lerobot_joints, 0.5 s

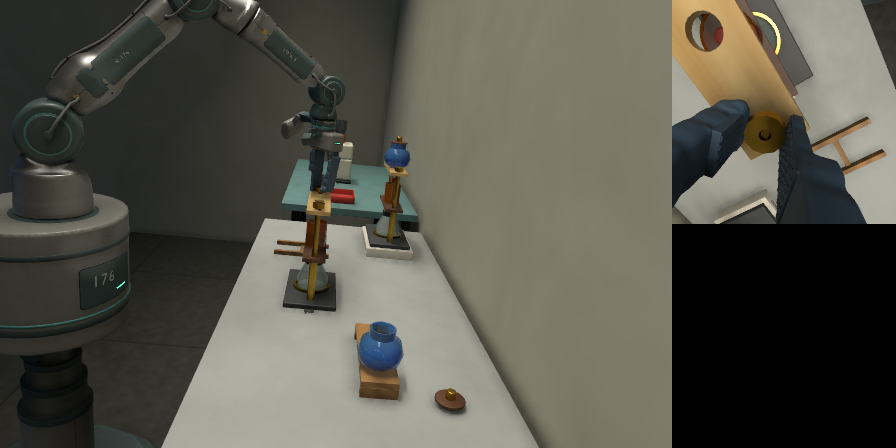R joints -42 37 86 0 57 -18, 485 413 261, -1 -1 -100, -87 49 0, 27. Torso joints 179. Base. Camera 886 -836 557, -25 92 -29, 95 29 10
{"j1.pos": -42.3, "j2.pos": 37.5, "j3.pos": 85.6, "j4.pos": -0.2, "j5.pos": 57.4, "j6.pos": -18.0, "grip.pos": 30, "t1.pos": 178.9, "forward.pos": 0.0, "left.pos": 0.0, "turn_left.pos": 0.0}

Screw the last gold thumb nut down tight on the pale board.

{"j1.pos": -41.8, "j2.pos": 39.3, "j3.pos": 82.4, "j4.pos": -0.1, "j5.pos": 58.4, "j6.pos": 50.1, "grip.pos": 18, "t1.pos": 178.9, "forward.pos": 0.1, "left.pos": -0.1, "turn_left.pos": 0.0}
